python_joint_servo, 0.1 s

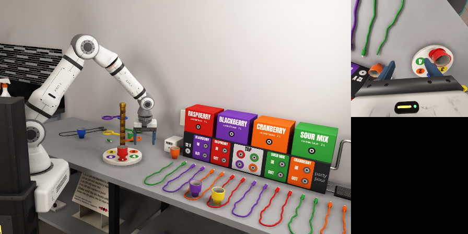R joints 62 29 108 16 40 -80, 342 -442 994, 19 2 -98, -11 99 0, 80. Torso joints 558. Base. Camera -1110 -522 1518, 97 -5 -26, -4 -100 5
arm.servo_j([1.078, 0.509, 1.886, 0.279, 0.696, -1.395])
arm.gripper.move(0.080)
torso.move(0.558)
base.move(0.000, 0.000, 0.000)

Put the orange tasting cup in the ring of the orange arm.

arm.servo_j([1.069, 0.648, 1.636, 0.182, 0.792, -1.222])
